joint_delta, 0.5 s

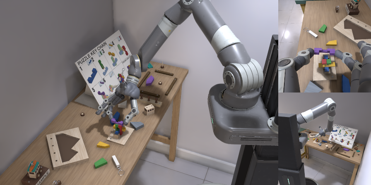R joints 65 59 34 107 17 47 -53, 550 -109 117, 31 70 -64, 90 -43 -5, 55, tips 0 -41 176, 30 95 176, 0 38 178, -30 94 176. Torso joints 871. Base. Camera 408 1078 1164, 3 -80 -60, -100 -4 0

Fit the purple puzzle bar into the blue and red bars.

R522585504417433600415485t500508499i500500500m500488498r500500500 B500500500
